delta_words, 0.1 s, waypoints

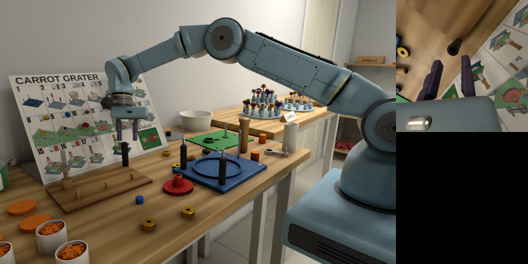R -219 235 750, 3 94 -33, -100 0 -8, 33. Camera 328, 0 28 96, 100 -2 0

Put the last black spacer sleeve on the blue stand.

R right 4 down 35 near 15 cw 6
